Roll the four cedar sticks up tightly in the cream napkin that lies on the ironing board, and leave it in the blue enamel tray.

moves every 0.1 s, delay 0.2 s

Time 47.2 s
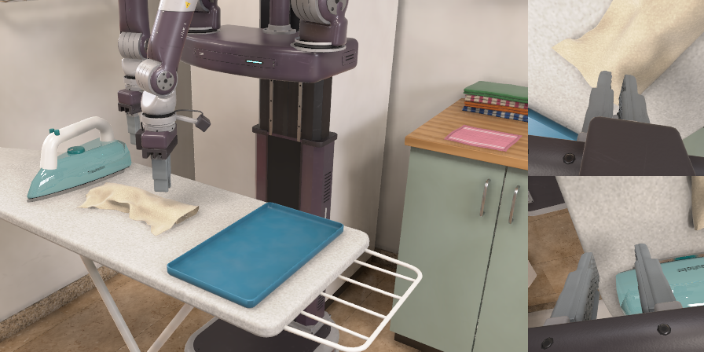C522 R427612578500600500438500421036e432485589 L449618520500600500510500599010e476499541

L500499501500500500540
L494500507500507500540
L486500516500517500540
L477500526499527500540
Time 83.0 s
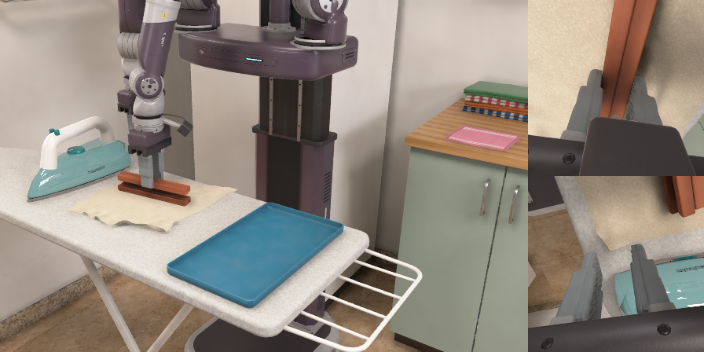C522 R427612578500600500438500421030e432486589 L439627547500600500546500589027e463505558

L502510501
hold
hold
L501499501
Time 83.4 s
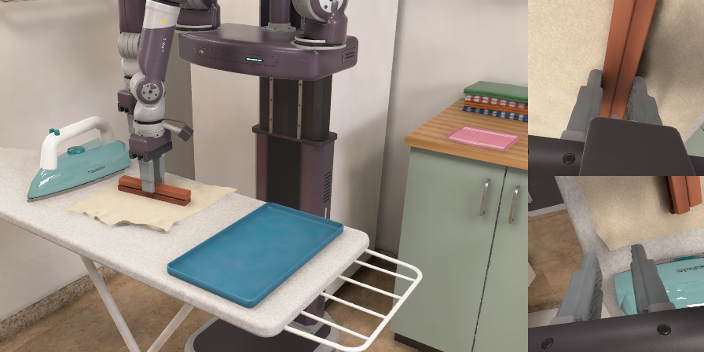C522 R427612578500600500438500421030e432486589 L439630548500600500546500589027e463508558

hold
hold
L501499500500500500515
hold
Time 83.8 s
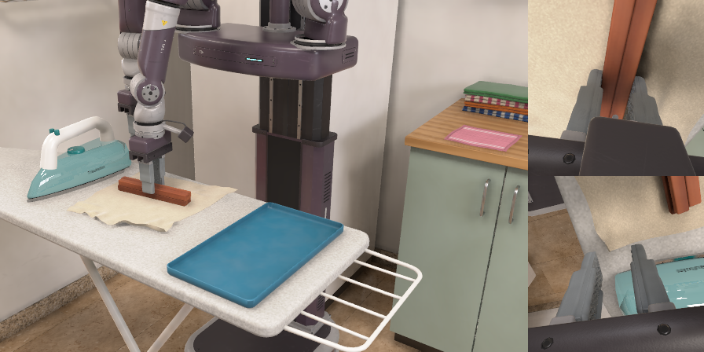C522 R427612578500600500438500421030e432486589 L439631548500600500546500589027e463508558

hold
hold
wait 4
R497495506
R492491511e493493511 L501500501
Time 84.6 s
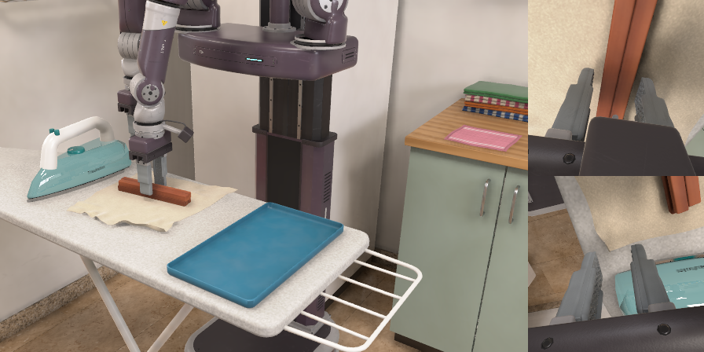C522 R427612578500600500438500421030e432486589 L439630548500600500546500589042e463508558

R490490513500501500500e491492513 L501503502
R491490512e492492513 L501506502
R495494507e495496508 L501507502
R499497503e498499504 L502507502
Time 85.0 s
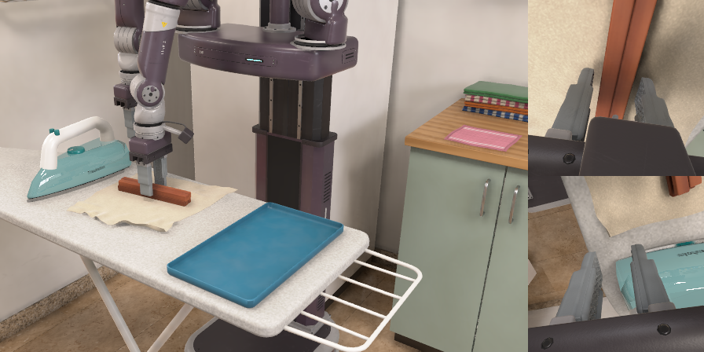C522 R423608583500600499438499422030e429482593 L439632548500600500546500589042e462509558

Re499501501 L502504501
R501499500
hold
hold
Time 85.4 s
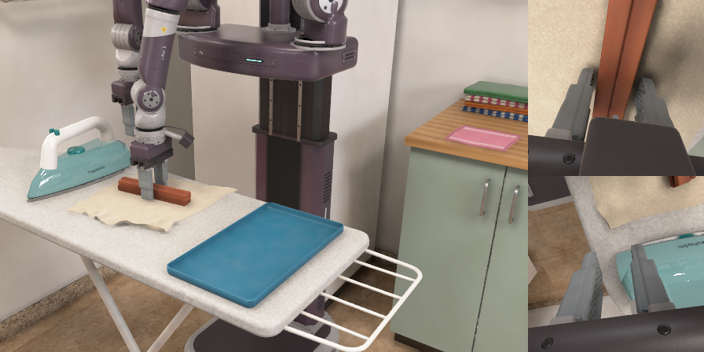C522 R422608584500600500438500422030e429482594 L439634548500600500546500589042e462511558

L501500501499500500481
hold
hold
hold
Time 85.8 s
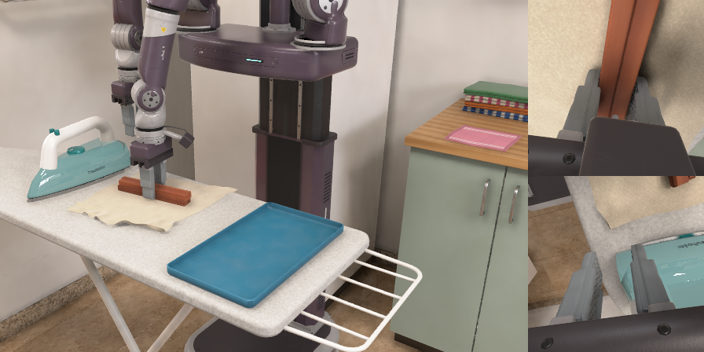C522 R422608584500600500438500422030e429482594 L439634548500600499546500589027e462511558

hold
hold
L501499500500500501506
hold
L501499500500500500500
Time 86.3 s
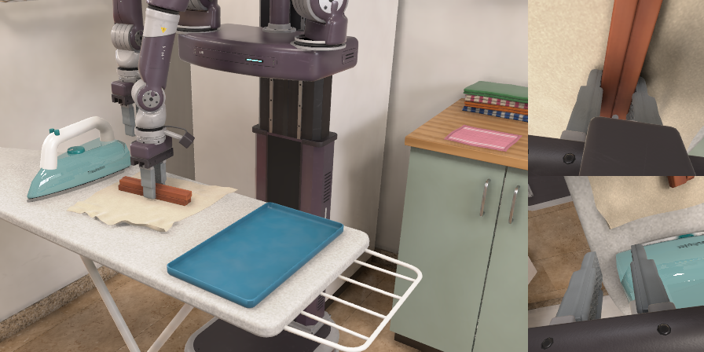C522 R422608584500600500438500422030e429482594 L439634549500600500546500589027e462511558

hold
hold
hold
hold
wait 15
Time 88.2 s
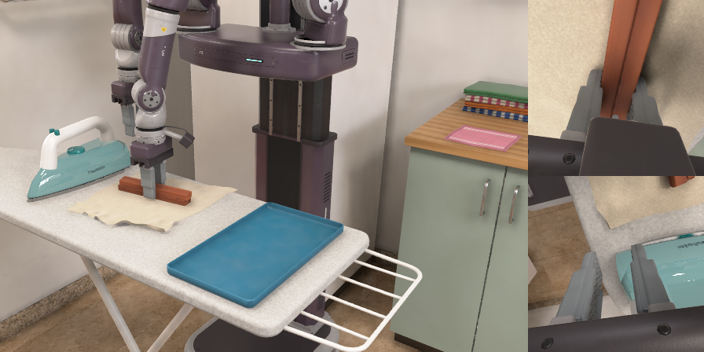C522 R422608584500600500438500422030e429482594 L439634548500600500546500589027e462511558

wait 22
L500499500
L499495496
L497491492
L493492484500499500500
L490496479
L492503483
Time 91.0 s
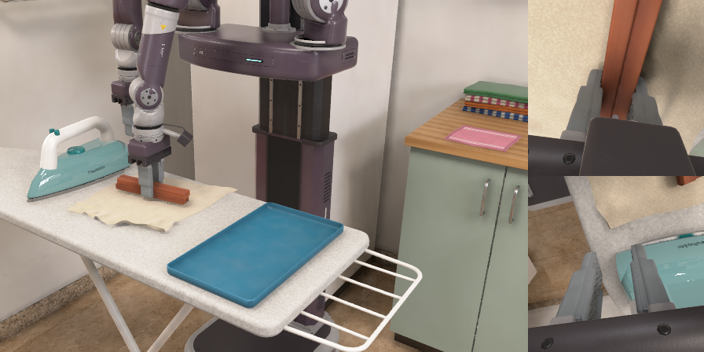C522 R422608584500600500438500422030e429482594 L437632544500600500546500589027e463510556

L497507491
L499505497
hold
L501499501
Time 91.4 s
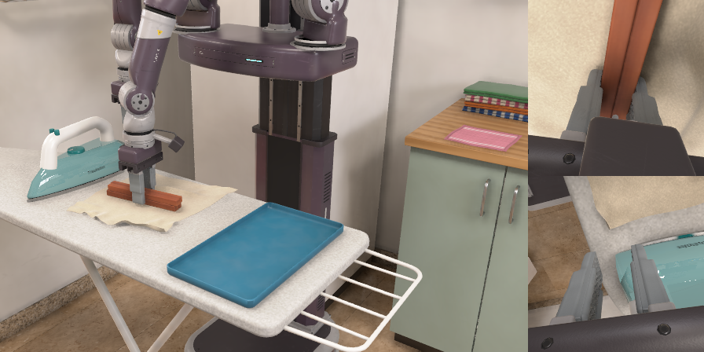C522 R422608584500600500438500422030e429482594 L434634540500600500546500589027e463514553

hold
hold
R501499500500500500506 L501499501500500500510
L501499501500500500509
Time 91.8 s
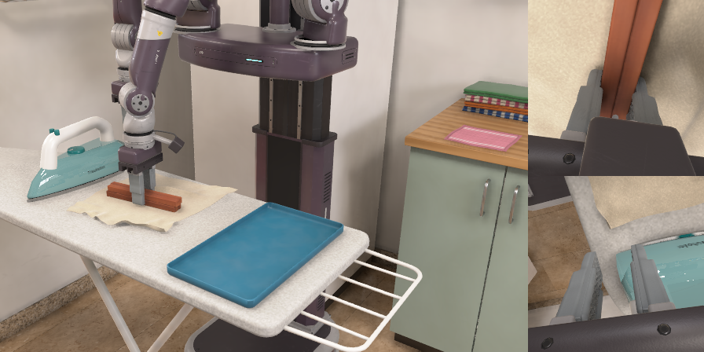C522 R422608584500600500438500422034e429482594 L435634540500600500546500589027e463514553

hold
hold
hold
hold
hold
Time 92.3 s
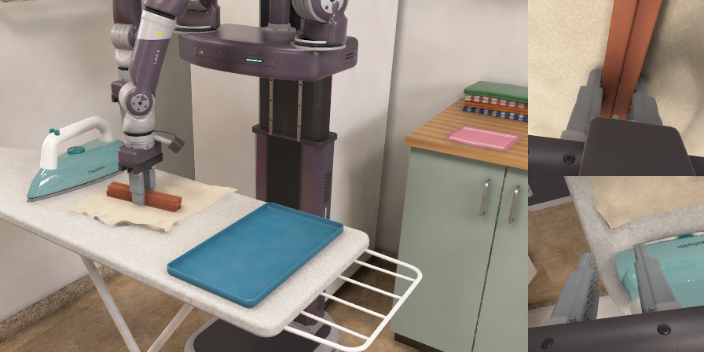C522 R422608584500600500438500422036e429482594 L435634540500600500546500589037e463514554

L501490500
L501478500
R498501491500499500500 L503470497
R493504477500497500500 L505470492
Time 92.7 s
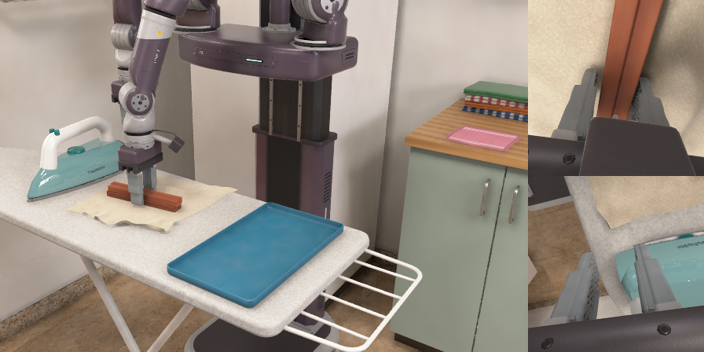C522 R422608584500600500438500422036e429482594 L434631540500600500546500589036e463510554

R488507461500495500500 L510479476
R483510450500494500500 L516492458
R481511444500494500500 L520500448
R481511443500493500500 L522503445
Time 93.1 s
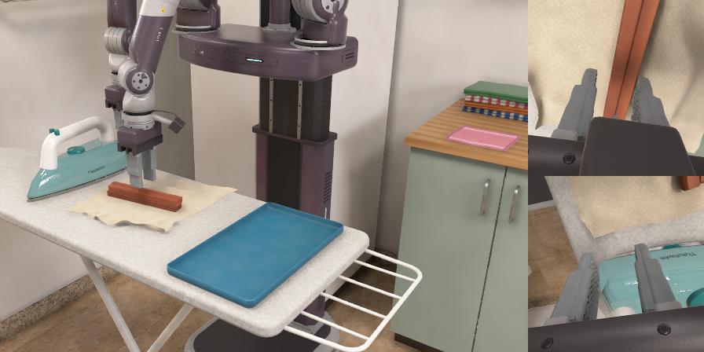C522 R418610572500600500442500419036e428487588 L437621533500600500546500589036e468503548

R482510444499493500500 L518508457
R482511445499494501500 L512516473
R483514449498495501500 L506515487
R486518456498496500500
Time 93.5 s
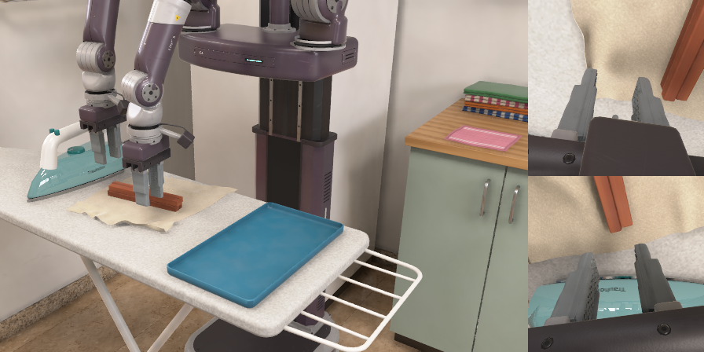C522 R409615548501600501450501413036e425500578 L444624513500600501545499589036e474509537

R490521465499497500500
R494522473
R497516485
R500507494
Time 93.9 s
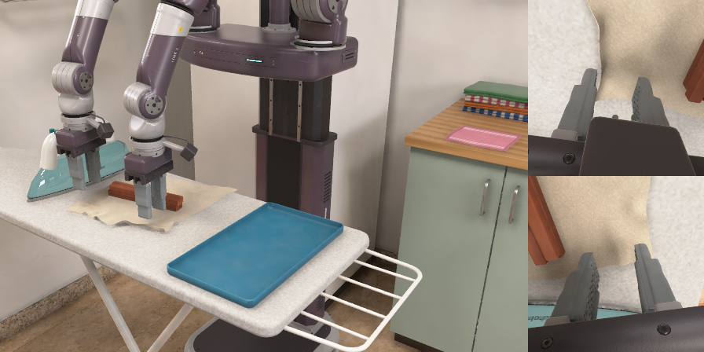C522 R403625530501600501455502411036e424516572 L445627511500600500546500589036e474511536

hold
L501499501
hold
R500501500 L500502499
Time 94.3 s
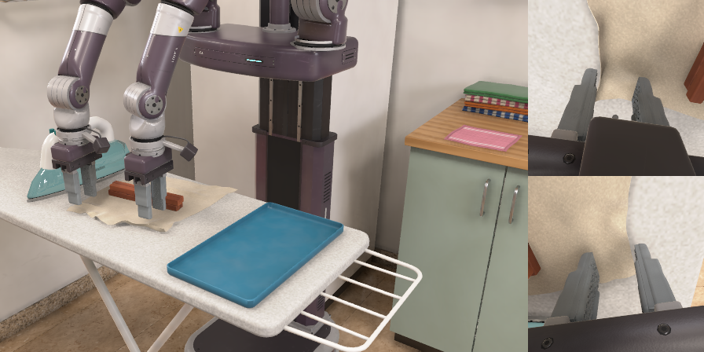C522 R403627528500600501455501411036e424519571 L445627511500600500546500589036e474511536

R499507499 L499508497
R498512498499500500500 L498513495
R499513499 L498513496
R500511500 L500511499
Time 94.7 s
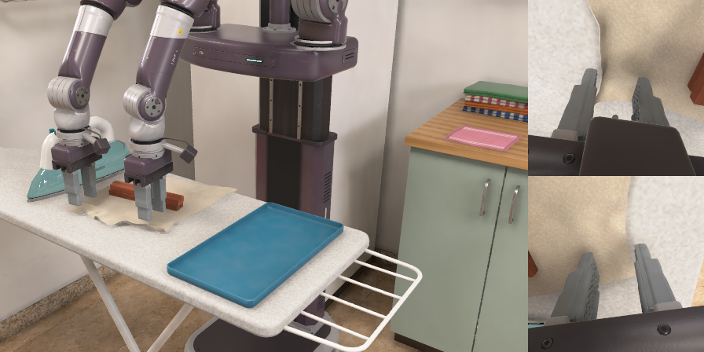C522 R403629527500600500455500411036e423522571 L444631510500600500546500589036e473515535

R501509501 L501510501
R501508501 L501508501
L501504501
hold
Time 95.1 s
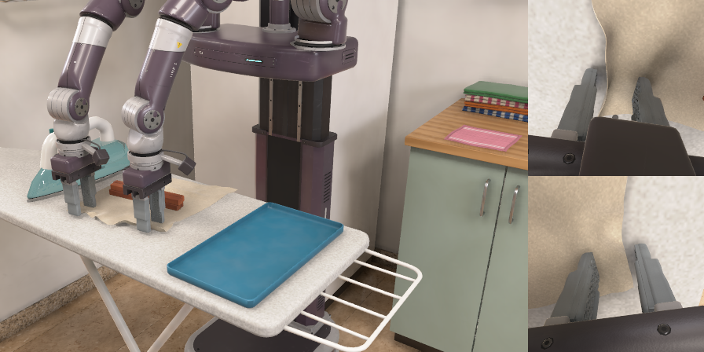C522 R402634527500600500455500411036e423526571 L444635509500600500546500589036e473519535

hold
hold
hold
R501502501500500500464 L501502501500499501464
hold
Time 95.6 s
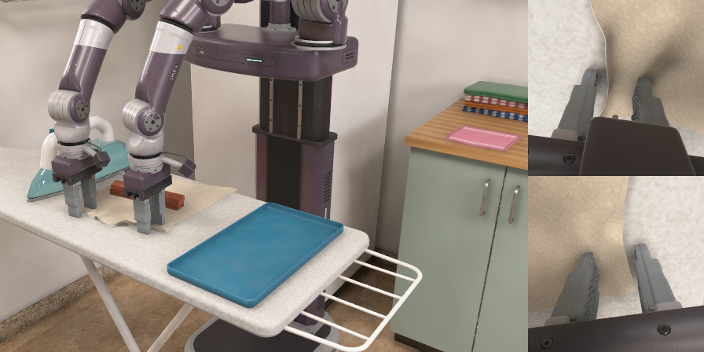C522 R402634527500600500455500411036e423526571 L444635509500600500546500589036e473519535

hold
L499502499
hold
hold
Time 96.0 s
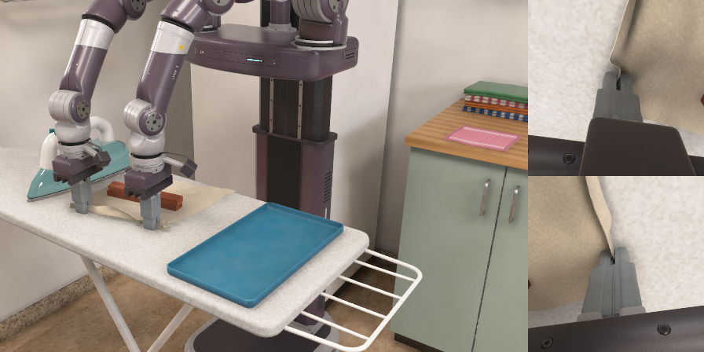C522 R403634528500600500455500411002e423527571 L444635509500600500545500589001e473519535

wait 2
R499498498 L499499498
R498496497 L498496496
R497495495 L497495493
R497495493 L496495491
